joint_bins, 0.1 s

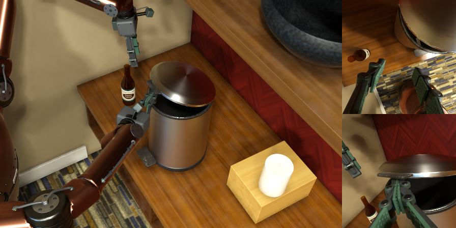R joints 108 10 -86 69 -130 -2 -130, 552 452 422, 16 97 -17, 99 -16 0, 0. L joints 31 135 -33 109 132 -66 12, 440 609 441, 15 -2 -99, 21 -98 6, 60. Torso joints 271. Camera 836 -568 1582, -13 63 -76, 97 24 3

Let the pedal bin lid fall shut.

119 128 131 130 124 130 122 0 128 128 128 128 128 128 128 110 128
